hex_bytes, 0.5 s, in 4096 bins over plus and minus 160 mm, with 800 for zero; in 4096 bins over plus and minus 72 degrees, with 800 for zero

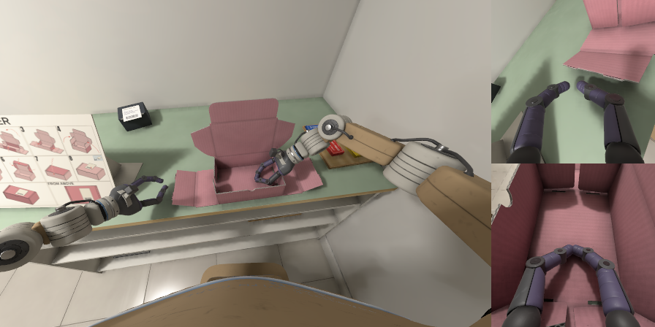R 47 513 346, -72 68 -12, -17 0 99, 0, tips 0 -6 144, 0 4 145. L -290 484 299, 43 50 75, 61 45 -65, 10, tips 0 14 146, 0 -13 147. Base. Head -2 51. Camera 529, 0 78 63, 100 0 0

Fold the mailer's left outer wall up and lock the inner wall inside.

7EB807808800800800FFF8007EE81480081A81A7CD88B93B7E586A7B3EBC800800800800800800800800800800800
